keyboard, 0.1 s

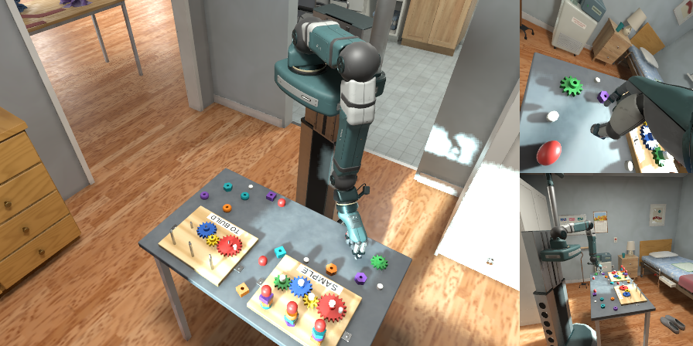R 280 961 696, -1 100 0, 25 0 -97, 28, tips 15 17 124, 15 77 125, 6 43 74. Base. Camera 1020, -1 67 74, 100 2 0

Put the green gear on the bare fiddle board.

> d20 f1 s5 q2
